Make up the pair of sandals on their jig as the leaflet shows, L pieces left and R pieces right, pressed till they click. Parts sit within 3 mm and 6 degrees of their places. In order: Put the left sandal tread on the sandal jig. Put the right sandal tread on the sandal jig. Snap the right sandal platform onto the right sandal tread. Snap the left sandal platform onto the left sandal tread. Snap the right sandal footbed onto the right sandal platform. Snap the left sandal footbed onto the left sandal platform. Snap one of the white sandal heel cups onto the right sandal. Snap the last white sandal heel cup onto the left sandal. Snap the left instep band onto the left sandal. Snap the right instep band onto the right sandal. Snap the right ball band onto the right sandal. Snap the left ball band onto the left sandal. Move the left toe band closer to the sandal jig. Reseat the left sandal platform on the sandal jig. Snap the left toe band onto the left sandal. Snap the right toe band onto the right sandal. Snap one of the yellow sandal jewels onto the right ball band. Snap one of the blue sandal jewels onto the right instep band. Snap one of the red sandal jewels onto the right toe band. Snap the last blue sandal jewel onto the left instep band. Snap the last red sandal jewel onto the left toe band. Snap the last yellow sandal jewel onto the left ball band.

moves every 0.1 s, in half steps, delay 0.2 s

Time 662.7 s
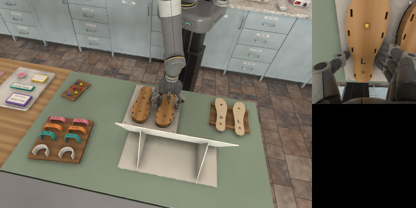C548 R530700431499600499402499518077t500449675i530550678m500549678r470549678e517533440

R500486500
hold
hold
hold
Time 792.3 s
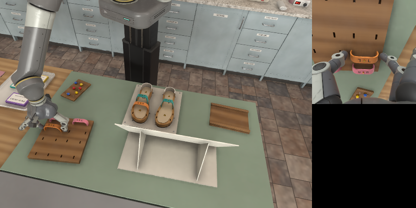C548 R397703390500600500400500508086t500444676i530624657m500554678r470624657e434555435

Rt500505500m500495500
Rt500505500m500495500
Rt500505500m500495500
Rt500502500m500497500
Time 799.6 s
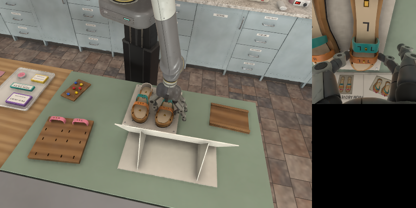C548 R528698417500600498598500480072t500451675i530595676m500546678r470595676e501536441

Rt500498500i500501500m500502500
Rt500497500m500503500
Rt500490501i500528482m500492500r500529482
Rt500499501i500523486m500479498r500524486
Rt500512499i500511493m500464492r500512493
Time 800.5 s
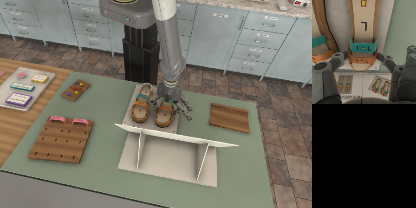C548 R528698417500600498598500480072t500446676i530612667m500542677r470613666e501536442

R490454500t500503500i500492505m500486498r500492505
R466438495t500499500i500492504m500491499r500492505
R440436492500498500500t500499500m500496500
R409454485502496500500t500498500i500497502m500499500r500498501
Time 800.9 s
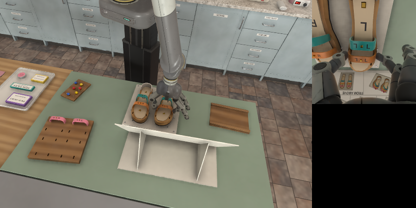C548 R526691417500600498598500480073t500444676i530604672m500541677r470604672e496529444

R388478481502496500500t500504500i500500499m500508501r500503498
R380498479502496500500t500503500i500524484m500514501r500524483
R380502477i500522485r500523484
R380504479502496500500i500518487r500519486
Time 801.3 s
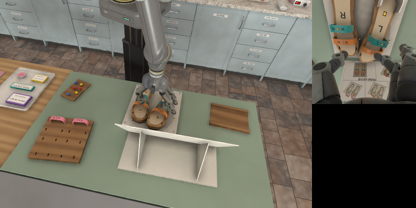C548 R505683414500600498598500483073t500445676i530600674m500541678r470602673e477523445

R380504479i500508493
R380506479500496500500
R380506479500496500500
R382504480500498500500
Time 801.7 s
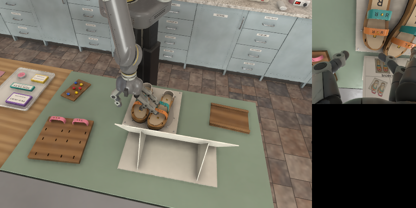C548 R478684409500600499599500486081t500446676i530623658m500551678r470624657e456525445

R380504477500496500500
R380508479
R384514480502498500500
R388520481500496500500
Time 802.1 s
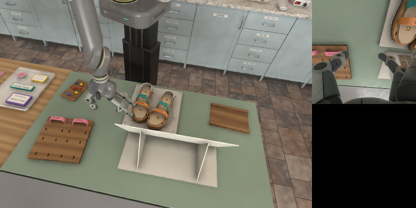C548 R451685404500600499599500489081t500446676i530624657m500551678r470625657e435529448

R402526482500496500500
R431532488
R462532494
R486518497
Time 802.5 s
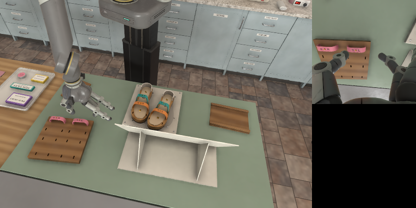C548 R428690400501600500600499492081t500446676i530624657m500551678r470625657e420537451

hold
R500500500
R500500500
R500502500
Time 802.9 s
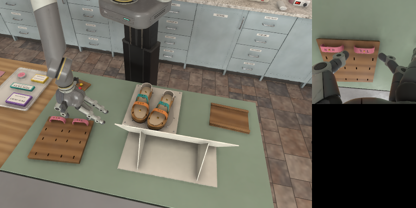C548 R425693400500600500600500492081t500446676i530624657m500551678r470625657e419539450

R502512500
R502526502
R502536502
R500536500500498502500
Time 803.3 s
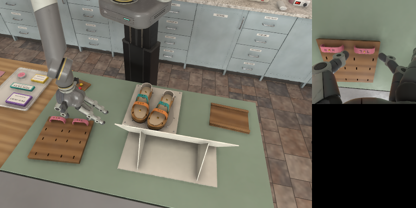C548 R425695400500600500600500492081t500446676i530624657m500551678r470625657e420542449

R500530502
R500520500
R500510500
hold
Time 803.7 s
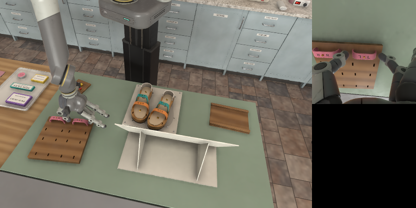C548 R425703400500600500600500492081t500446676i530624657m500551678r470625657e420547446

hold
Rt500504500m500496500
Rt500505500m500495500
Rm500495500
R500498502t500505500m500495500
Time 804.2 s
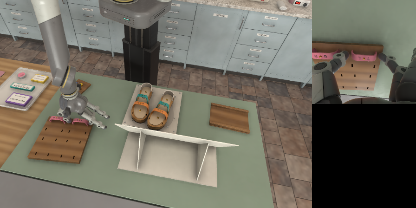C548 R425704400499600500600501492078t500448676i530624657m500549678r470625657e420547446

Rt500505500m500495500
Rt500505500m500495500
Rt500505500m500499500
Rt500502499i500499501m500496499
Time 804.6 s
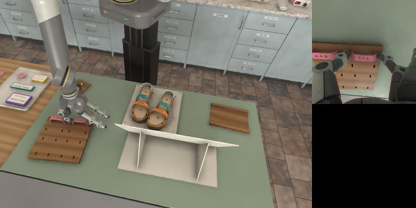C548 R425703400499600500600501492068t500453676i530624657m500544678r470625657e420546446

Rt500505499i500495505m500491499r500497503
Rt500507499i500493506m500486498r500492507
Ri500493506r500491508
Rt500509499i500492506m500486498r500491507
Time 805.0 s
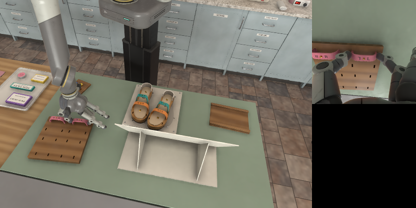C548 R425703400499600500600501492066t500454676i530621660m500543678r470622660e420546446

Ri500492506m500487498r500491506
Ri500492506r500493505
Ri500492505r500492505
R500498500t500507499i500492505m500488498r500492505
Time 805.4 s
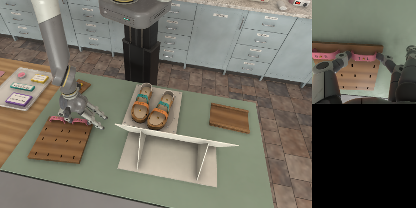C548 R425703400499600500600501492065t500454676i530613667m500543678r470611668e420546446

R500480500t500506499m500490498
R504460501t500505499i500495503m500491499r500496502
R522442502500502500500i500497501m500492499
R546434503t500505499i500499500m500493499
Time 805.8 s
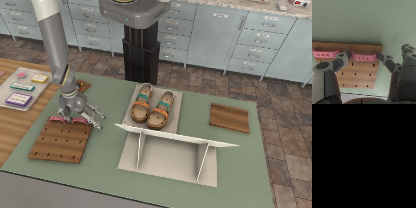C548 R425699400499600500600501492066t500454676i530604672m500543678r470603673e421543447

R579444504500502500500t500504499i500501499m500494499r500501499
R605462507502504500500t500504500i500503498r500503498
R616476510502504500500i500504498r500504497
R618488510500504498500i500504498r500504497
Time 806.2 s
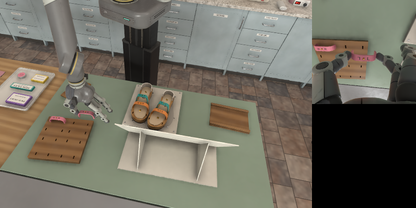C548 R441687401499600500600501490066t500454676i530603672m500543678r470603673e432531448

R618494510500504498500i500504498m500495500r500504498
R618498510500504500500r500503498
R621500509500504500500
R621500509i500502499m500494499r500502499
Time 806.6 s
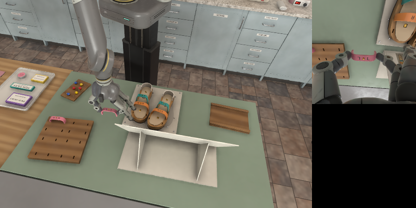C548 R465685403500600500599500487067t500454676i530607670m500544678r470607670e445528445

R618500510500502498500
R616500510500504498500i500501499
R616504510500504500500i500502498
R619508508500504500500e577516493
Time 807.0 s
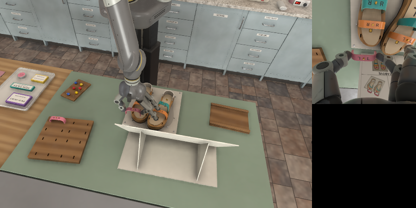C548 R495685405500600500599500484066t500454676i530609669m500544678r470610668e469528441

R613514509i500501499e571524492
R598522508500502500500e567528491
R566528506
R536528503
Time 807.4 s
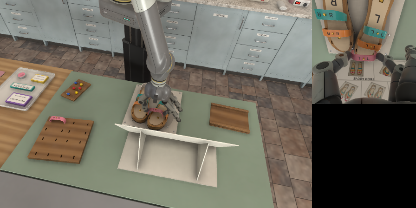C548 R520689407499600500598501481066t500454676i530611668m500543678r470610668e486533439

R514518501
R502506500498502498500
hold
hold
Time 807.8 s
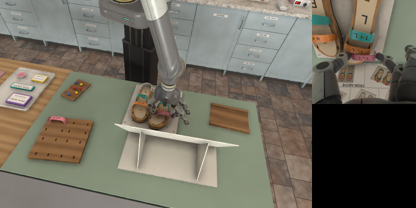C548 R525692408499600500598501480066t500454676i530611668m500543678r470610668e490536438

R499488494
R496472489
R494452491
R486442499
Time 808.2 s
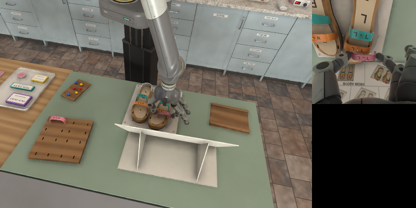C548 R525689406500600499598500480066t500454676i530611668m500543678r470610668e488534439

R457450510
R427466520
R405484527502500500500
R395498532
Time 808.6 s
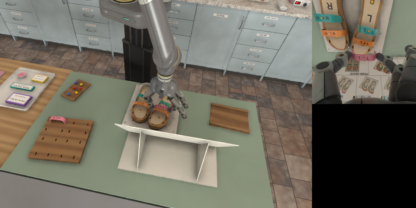C548 R515679408500600499598500480066t500454676i530611668m500543678r470610668e480524444

R393504533
R395504533
R393504533502500502500
R393506533
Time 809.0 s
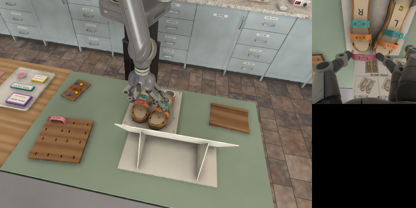C548 R492679415500600500598500481066t500454676i530611668m500543678r470610668e468519447

R395506533
R393504533
R393506533
R397510534502502502500
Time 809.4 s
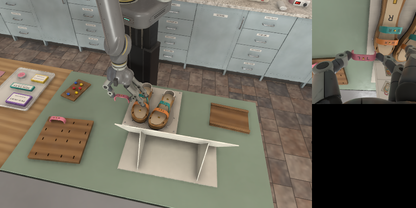C548 R468680423499600500598501481066t500454676i530611668m500543678r470610668e455517451

R412524529
R428540522
R454554513
R478562506
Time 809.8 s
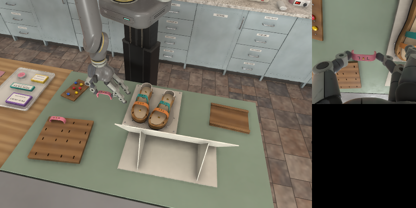C548 R448686430499600501598502480066t500454676i530611668m500543678r470610668e444520451

R494556501
R498542500
R498522500
hold
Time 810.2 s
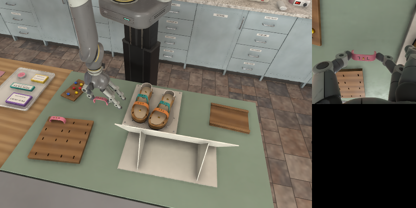C548 R445698430498600501598502480066t500454676i530611668m500543678r470610668e447531442

hold
R502500500
R502502500
R502510502
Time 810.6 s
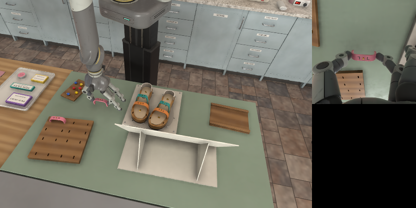C548 R445699430498600501598502480066t500454676i530611668m500543678r470610668e448532441

R502518502
R502520502502498502500
R502516500
R502512500
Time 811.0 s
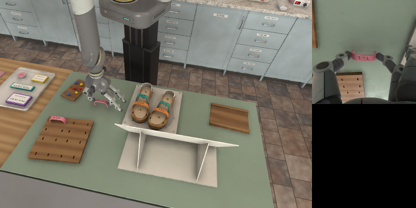C548 R445702431497600501598503480066t500454676i530611668m500543678r470610668e451535439

R500510500
R498506500
hold
hold
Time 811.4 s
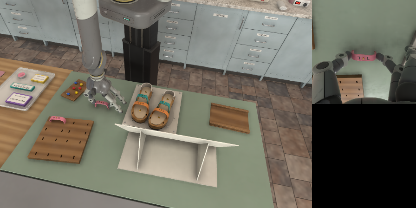C548 R445704431497600502598503481066t500454676i530611668m500543678r470610668e453537437

Rt500502500m500496500
Rt500501500m500499500
Rt500499500m500501500
Rt500498500m500502500
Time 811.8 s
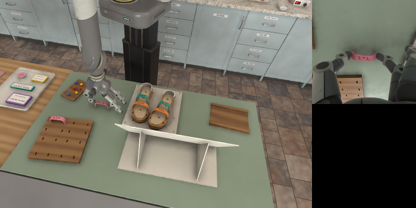C548 R445704431497600501598503481068t500453676i530611668m500544678r470610668e453537437

Rt500496500m500503500
Rt500495500m500504500
Rt500494500i500507495m500506500r500507495
Rt500496500i500510493r500511492
Ri500511492r500512491
Ri500508494r500508493
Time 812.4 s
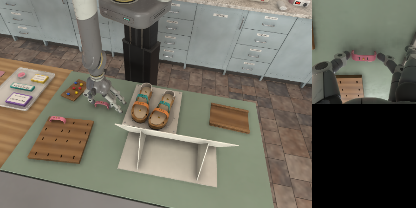C548 R445704431497600502598503481077t500448676i530614665m500549678r470613666e453537437

Rr500505496
Ri500502498
Ri500501499
hold
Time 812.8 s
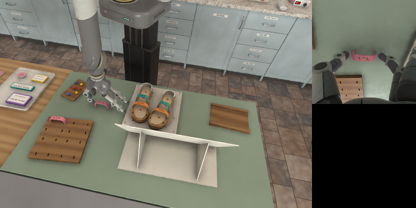C548 R445704431497600501598503481080t500447676i530624658m500551678r470623658e453537437

Ri500503497
R500498500
R500486500r500500499
R500474500
R500472502r500501499
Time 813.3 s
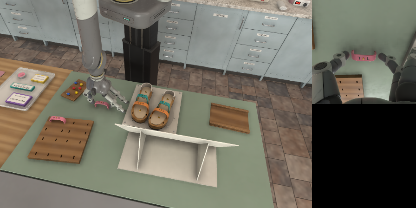C548 R445703431497600502598503481080t500447676i530622659m500551678r470624658e452536438

R500476502
R500486500r500503497
Rr500504496
hold
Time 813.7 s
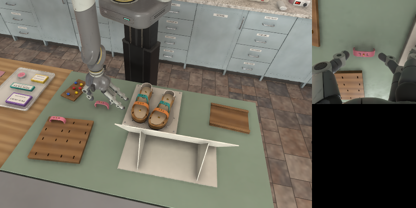C548 R445698431497600501598503481080t500447676i530622659m500551678r470622660e450531441

hold
Rr500503497
Rt500494502i500499501m500506502r500498501
Rt500481503i500490507m500515502r500492506
Rt500472502i500478514m500529501r500483511
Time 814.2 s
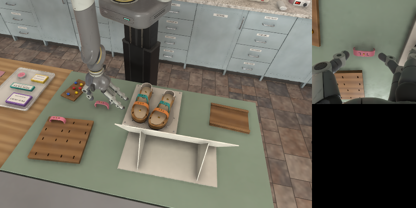C548 R445698431497600502598503481083t500446676i530622660m500552679r470619662e450531441

Rt500470499i500472516m500528499r500477512
Rt500478498i500479511r500483508
Rt500488498m500513498
Rt500491497r500497500
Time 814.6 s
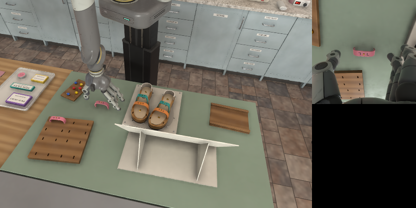C548 R445698431497600502598503481145t500415678i530595676m500583679r470593678e450531441

Rt500496498
R500496500t500501499i500495501m500496500r500496500
R502482500t500511500i500487501m500488500r500488500
R508464500t500512500i500488500m500489500r500488500
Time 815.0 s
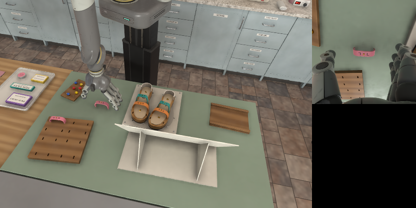C548 R445698431497600501598503481152t500409676i530590678m500589678r470589678e450531441

R525450499500502498500t500510499i500490499m500490499r500489499
R543442499500504498500t500508499i500490499m500489499r500489499
R564446499500504500500t500506500i500489500m500489500r500489500
R580456498500504500500t500506500i500488500m500488500r500488500
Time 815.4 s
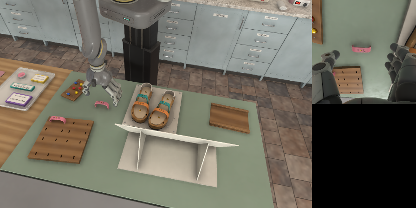C548 R451687430498600501598502479128t500422676i530574678m500574678r470573678e449521449

R589470496500506498500t500507500i500488500m500487500r500487500
R593480497500506498500t500508500i500488500m500489500r500489500
R595488497500506498500t500508500i500495500m500495500r500495500
R598494498500506498500t500509499i500496500m500497500r500497500
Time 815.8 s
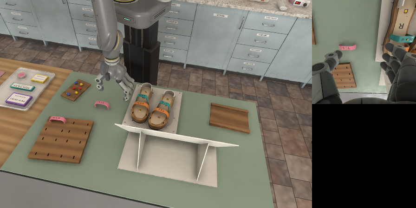C548 R470680430498600501597502475106t500430676i530560678m500559678r470558678e461515452

R599498496t500510500
R597500496500504500500t500500499i500498500m500498500r500498500
R597500497500506498500t500502500i500496500m500496500r500497500
R599502496498506498500i500499500m500499500r500499500
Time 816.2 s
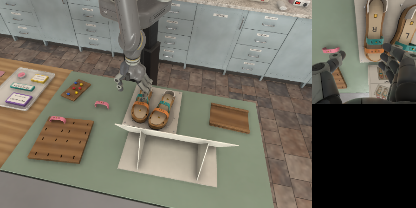C548 R492679429498600501596502471095t500438676i530556678m500556678r470556678e476515451

R595504497498506498500t500505500i500498500m500498500r500499500
R593504497498506498500i500501500m500501500r500501500
R584506497
R574510497500504500500t500502500
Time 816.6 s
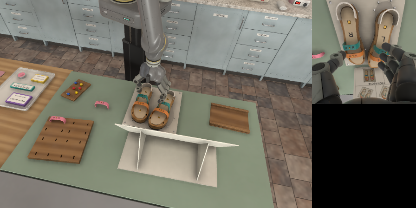C548 R511680428500600500594501467091t500439676i530554678m500554678r470554678e486517451

R556512497m500501500
R535514499
R515508499498500498500
hold
